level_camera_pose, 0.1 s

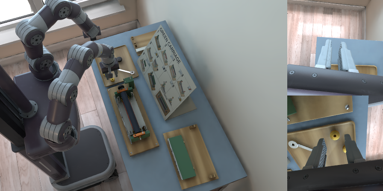R -214 1408 889, -1 100 0, -94 -1 -34, 41. L -330 1338 1135, -17 80 58, 97 2 24, 19. Base. Camera 1474, -2 88 47, 100 2 0
R446852472499600500406499466041 L417835534483580558597502524019 B500500500

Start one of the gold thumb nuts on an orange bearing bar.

R446853473
